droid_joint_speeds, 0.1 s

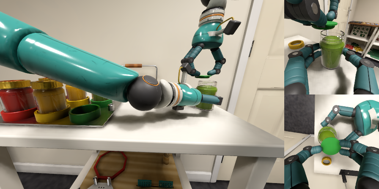R joints 112 100 -72 122 107 -89 -32, 422 -319 908, 0 1 -100, 15 99 1, 40, tips 0 -31 129, 12 26 131, -12 26 131. L joints 111 18 -98 96 146 29 29, 404 -321 845, 19 -97 -15, -98 -19 -1, 53, tips 0 35 145, 12 -35 146, -12 -35 147. Torso joints 356. Base. Camera 180 -30 927, 92 -31 -25, -32 -95 0

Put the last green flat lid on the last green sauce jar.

[-0.02, 0.10, 0.01, 0.11, 0.02, 0.03, 0.00, 0.80, 0.000, 0.000, 0.000, 0.000, 0.000, 0.000, 0.000, 0.000, 0.000, 0.00, 0.00, 0.00, 0.00, 0.00, 0.00, 0.00, 0.69, 0.000, 0.000, 0.000, 0.000, 0.000, 0.000, 0.000, 0.000, 0.000, 0.000, 0.000, 0.000, 0.00]
